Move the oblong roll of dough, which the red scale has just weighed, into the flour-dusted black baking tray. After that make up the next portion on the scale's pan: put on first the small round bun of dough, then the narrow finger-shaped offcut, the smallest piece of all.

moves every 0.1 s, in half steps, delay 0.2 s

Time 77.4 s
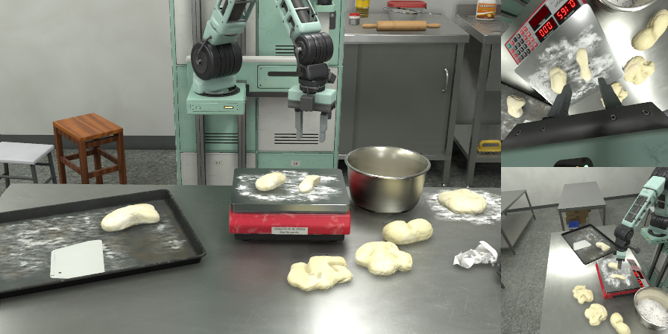C522 R537649664500600500591500460050e504539724

done
